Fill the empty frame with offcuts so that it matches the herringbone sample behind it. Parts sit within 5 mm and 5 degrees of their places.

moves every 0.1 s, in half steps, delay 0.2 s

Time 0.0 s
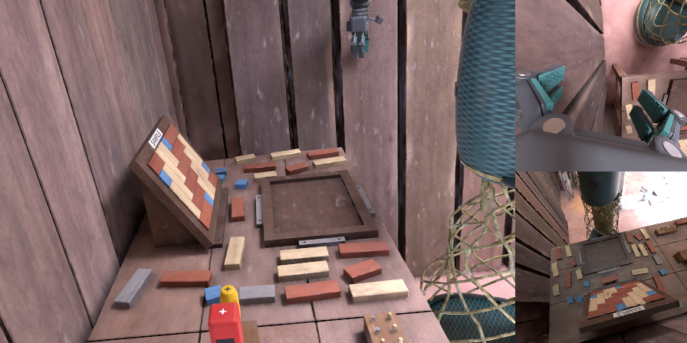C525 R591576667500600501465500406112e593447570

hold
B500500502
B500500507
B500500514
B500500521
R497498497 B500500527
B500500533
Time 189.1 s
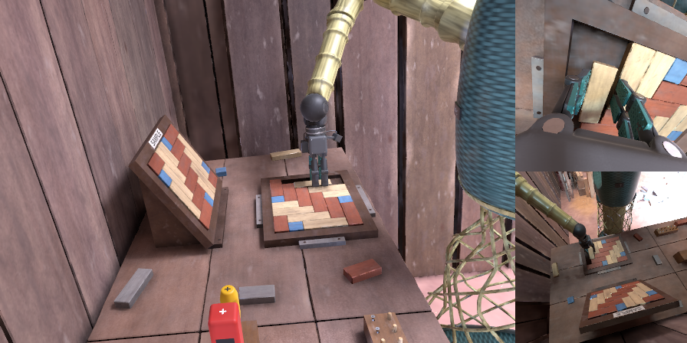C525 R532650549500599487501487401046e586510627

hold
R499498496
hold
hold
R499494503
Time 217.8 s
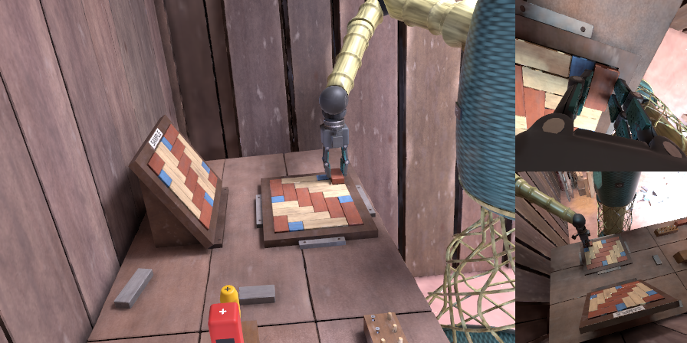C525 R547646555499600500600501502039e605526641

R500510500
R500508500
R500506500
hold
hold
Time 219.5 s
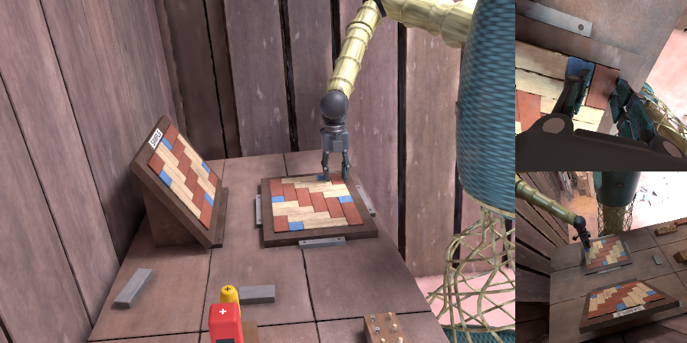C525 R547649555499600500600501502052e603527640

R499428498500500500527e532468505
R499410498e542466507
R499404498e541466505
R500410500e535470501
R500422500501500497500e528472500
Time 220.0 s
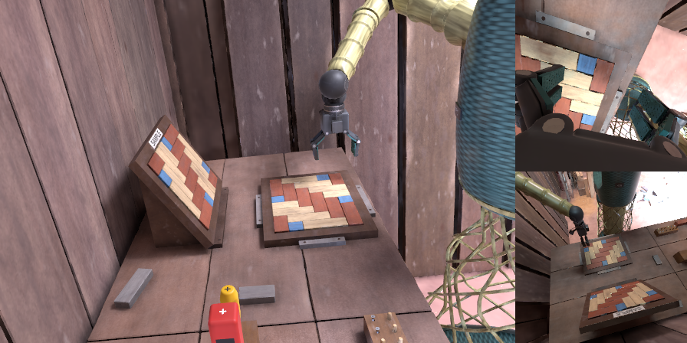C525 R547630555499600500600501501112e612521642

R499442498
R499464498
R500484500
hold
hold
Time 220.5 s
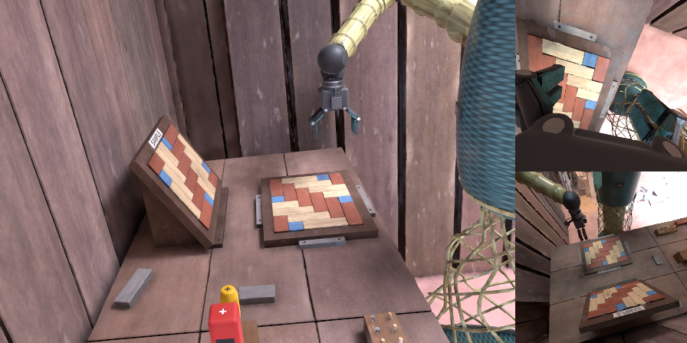C525 R547614555499600500600501501112e619515642

hold
R499500498
hold
hold
hold
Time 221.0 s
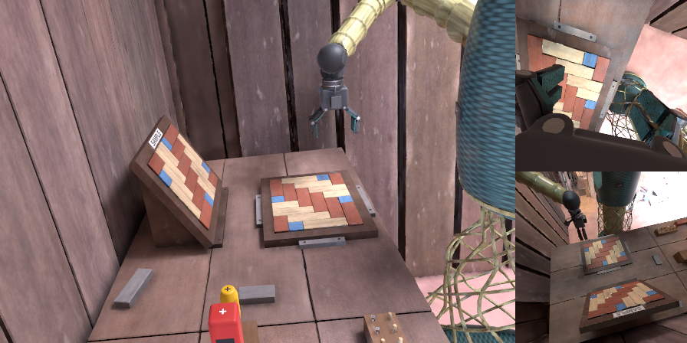C525 R547614555500600500600500501112e619514642

hold
hold
hold
hold
hold
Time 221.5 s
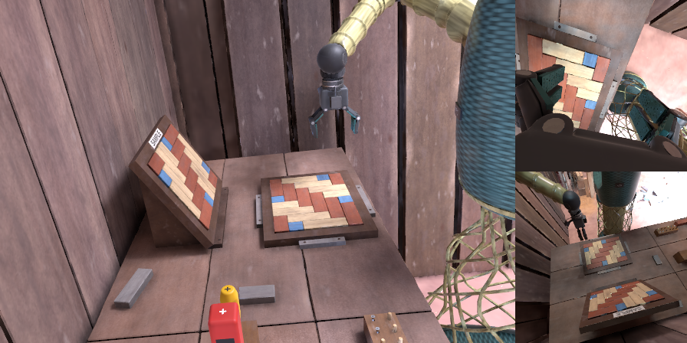C525 R547614555500600500600500501112e619514642

done
